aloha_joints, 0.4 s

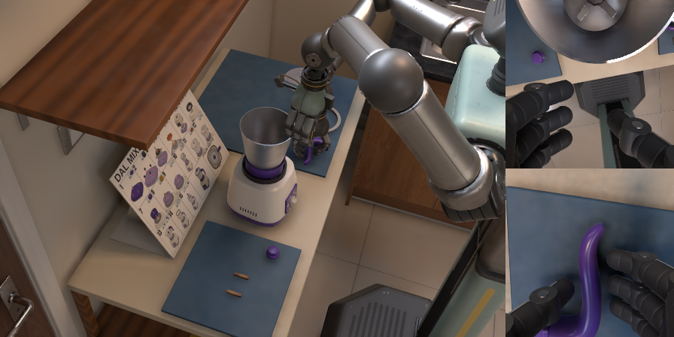R joints 94 37 -120 110 -63 -6 149, 460 -192 32, 0 -1 -100, 98 21 0, 26, tips 0 -22 144, 23 22 146, 0 22 146, -23 23 146. L joints 145 17 -122 115 -56 42 -101, 441 65 352, 0 0 -100, -28 -96 0, 28, tips 0 23 145, 23 -22 147, 0 -22 147, -23 -21 146. Torso joints 815. Base. Camera 289 1053 1291, 18 -65 -74, -95 -32 5
[2.534, 0.302, -2.127, 2.005, -0.980, 0.732, -1.764, 0.22, 0.000, 0.023, 0.145, 0.023, -0.022, 0.147, 0.000, -0.022, 0.147, -0.023, -0.021, 0.146, 1.639, 0.640, -2.090, 1.916, -1.107, -0.111, 2.599, 0.20, 0.000, -0.022, 0.144, 0.023, 0.022, 0.146, 0.000, 0.022, 0.146, -0.023, 0.023, 0.146, 0.815, 0.000, 0.000, 0.000]

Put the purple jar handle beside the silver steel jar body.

[2.533, 0.302, -2.127, 2.006, -0.980, 0.731, -1.763, 0.26, 0.000, 0.027, 0.145, 0.023, -0.025, 0.147, 0.000, -0.025, 0.147, -0.023, -0.025, 0.146, 1.635, 0.643, -2.091, 1.917, -1.104, -0.116, 2.597, 0.19, 0.000, -0.020, 0.145, 0.023, 0.019, 0.147, 0.000, 0.018, 0.147, -0.023, 0.020, 0.147, 0.815, 0.000, 0.000, 0.000]
